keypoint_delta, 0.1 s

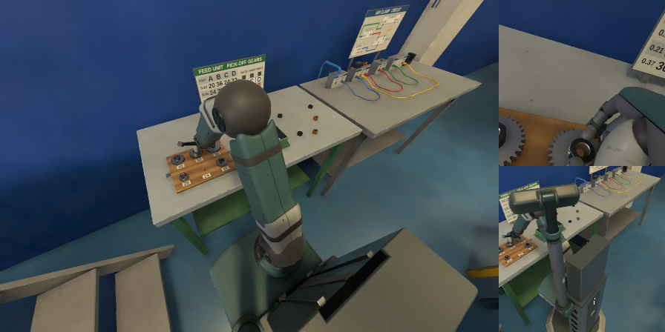R -266 600 564, -37 93 -6, -15 0 99, 12, tips 18 28 107, 17 65 108, 6 45 63. Base. Camera 1462, 0 78 62, 100 0 0

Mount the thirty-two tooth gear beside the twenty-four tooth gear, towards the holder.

R500483500498500512502500488t501506497i501492496m500500500
